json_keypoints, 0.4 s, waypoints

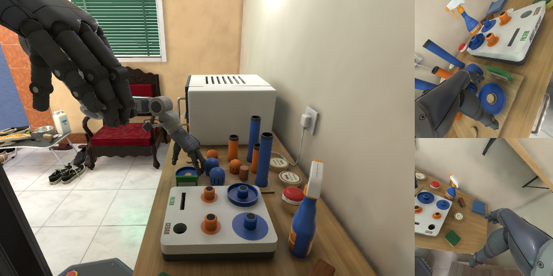R 290 -269 413, 0 0 -100, 90 -44 0, 96, tips 15 -12 123, 21 106 124, 4 106 125, -13 107 122, -28 104 102. L 445 144 50, 0 0 -100, -73 68 0, 96, tips 15 12 123, 24 -106 124, 6 -106 125, -10 -40 66, -22 -39 60. Base. Camera 384 -543 488, 18 89 -43, 98 -20 0
{"right": {"points": [290.0, -270.0, 532.7, 237.8, -244.1, 412.9, 342.0, -294.9, 412.5], "thumb": [14.9, -12.1, 123.0], "index": [21.1, 105.7, 124.2], "middle": [3.9, 106.3, 125.3], "ring": [-12.5, 106.7, 121.6], "little": [-28.2, 104.4, 102.2]}, "left": {"points": [445.8, 143.7, 169.9, 402.9, 183.5, 50.2, 488.0, 104.7, 49.7], "thumb": [14.9, 12.3, 123.0], "index": [23.9, -105.7, 124.2], "middle": [6.4, -105.8, 125.5], "ring": [-9.8, -40.0, 66.0], "little": [-21.5, -38.8, 59.5]}, "base": [0.0, 0.0, 0.000]}

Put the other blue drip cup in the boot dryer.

{"right": {"points": [289.9, -270.1, 532.7, 237.6, -244.2, 412.8, 341.9, -295.0, 412.6], "thumb": [14.9, -12.0, 123.1], "ring": [-12.6, 106.7, 121.6]}, "left": {"points": [446.1, 142.5, 147.1, 413.1, 173.1, 27.3, 478.5, 112.6, 26.9], "thumb": [15.0, -4.3, 124.3], "index": [23.9, -93.4, 125.7], "middle": [6.3, -89.9, 125.5], "ring": [-9.8, -40.0, 65.4], "little": [-21.3, -38.8, 59.6]}, "base": [0.0, 0.1, 0.000]}
